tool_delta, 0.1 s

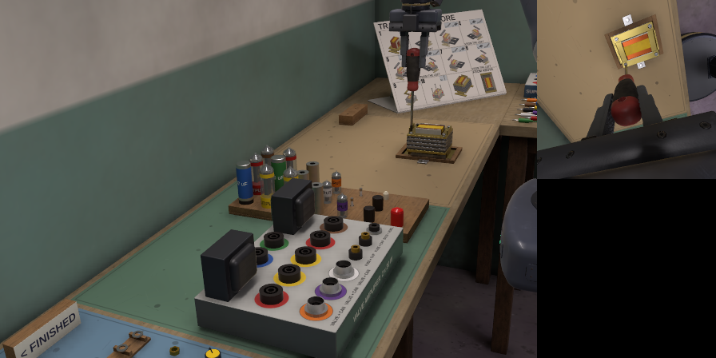R 327 290 1424, -2 100 -3, 87 0 -50, 31. Base. Camera 1329, -2 37 93, 100 7 0

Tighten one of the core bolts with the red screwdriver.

R500499500498501441490 B500500500
